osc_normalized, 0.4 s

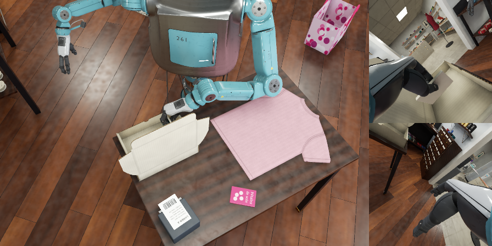R 140 -577 121, 0 0 -100, 100 0 0, 96, tips 15 -12 123, 21 106 124, 4 106 125. L 416 -61 155, 14 -28 -95, -43 85 -31, 2, tips 16 -36 124, 17 -53 126, 4 -52 124. Base. Camera 1115 142 1334, -51 -10 -86, -15 99 -2

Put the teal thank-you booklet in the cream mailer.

[0.000, 0.000, 0.000, 0.000, 0.000, 0.000, -1.00, 0.000, 0.000, 0.000, 0.000, 0.000, 0.000, 0.000, 0.000, 0.000, 0.253, -0.297, -0.154, -0.226, -0.137, 0.161, 1.00, -0.009, 0.001, -0.006, 0.000, 0.000, 0.000, 0.000, 0.000, 0.000, 0.000, 0.000, 0.000]
